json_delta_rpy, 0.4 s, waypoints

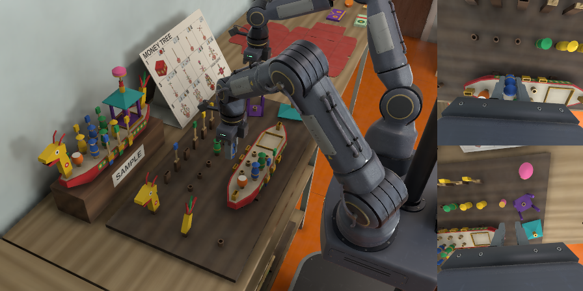R 525 -240 976, 0 0 -100, 0 -100 0, 22. L 473 59 897, 0 0 -100, 0 -100 0, 22. Base. Camera 81 943 1746, 33 -68 -65, -90 -44 0

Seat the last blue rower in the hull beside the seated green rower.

{"right": {"position": {"x": 0.0, "y": -0.3, "z": -0.1}}, "left": {"position": {"x": -46.0, "y": -26.1, "z": -6.4}, "rotation": {"roll": -0.1, "pitch": 0.2, "yaw": 0.0}, "grip": 0.17}, "base": {"forward": 0.3, "left": 0.1, "turn_left": 0.0}}
